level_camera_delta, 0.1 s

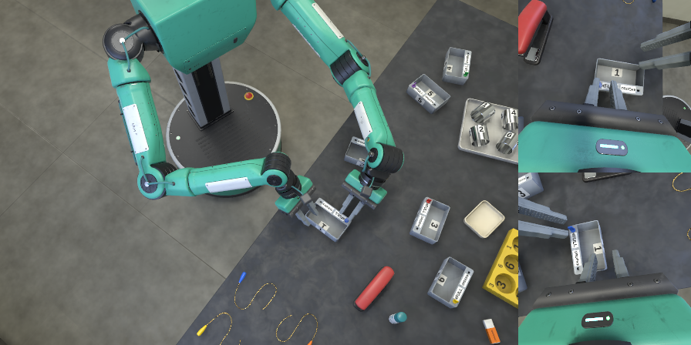R 87 1201 358, 45 81 -38, -65 0 -76, 30. L 195 1199 367, -40 79 -47, -76 0 65, 20. Base. Camera 1282, -5 92 38, 100 5 0

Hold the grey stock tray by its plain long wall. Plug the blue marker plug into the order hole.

R501502500 L500500500
